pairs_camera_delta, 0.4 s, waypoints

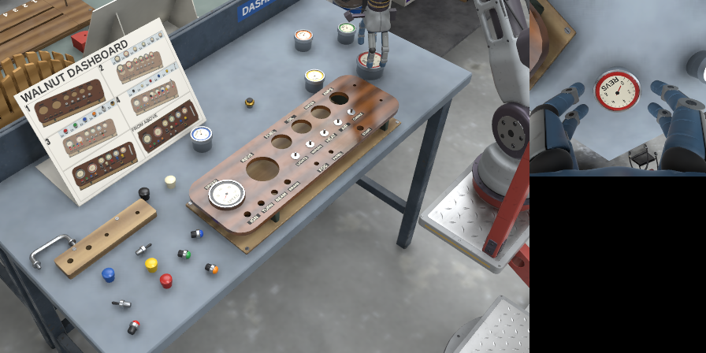R 309 -362 1818, 1 68 74, -12 -73 67, 93, tips 18 -55 147, 18 55 147, -18 55 147, -18 -55 147. Base. Camera 1184, 0 -67 -74

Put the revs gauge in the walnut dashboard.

position x=+0 y=+8 z=+8 rotation rx=+0.6 ry=+0.0 rz=+0.0 grip=-9 thumb thumb_x=+0 thumb_y=+8 thumb_z=+0 index index_x=+0 index_y=-3 index_z=+0 middle middle_x=+0 middle_y=-4 middle_z=+0 ring ring_x=+0 ring_y=+5 ring_z=+0 | base forward=+0 left=+0 turn_left=+0.0
